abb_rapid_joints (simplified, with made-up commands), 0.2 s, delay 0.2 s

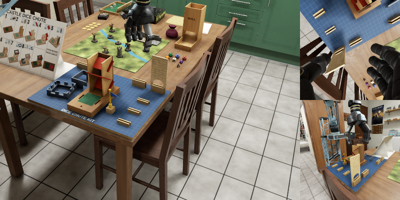R joints 45 47 29 76 -20 61 -66, 774 -363 281, 4 4 -100, 62 78 5, 86, tips 0 -55 176, 30 53 178, 0 54 178, -30 54 178. Torso joints 539. Base. Camera -424 -832 855, 78 27 -57, 35 -93 5
MoveAbsJ [44.9,46.8,28.9,76.4,-20.4,61.1,-66.1], v10, fine, tool0;
g_MoveTo 85.7;
Set_thumb [0.0,-55.5,175.9];
Set_index [30.3,53.2,178.4];
Set_middle [0.0,53.5,178.3];
Set_ring [-30.3,53.5,178.2];
Set_torso [539.4];
Set_base [0.0,0.0,0.0];

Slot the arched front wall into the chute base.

MoveAbsJ [46.4,55.7,32.2,62.6,-26.5,68.2,-93.4], v300, fine, tool0;
g_MoveTo 101.9;
Set_thumb [0.0,-63.3,175.9];
Set_index [30.3,61.5,178.3];
Set_middle [0.0,61.0,178.3];
Set_ring [-30.3,60.9,178.2];
Set_base [-0.1,0.0,0.0];
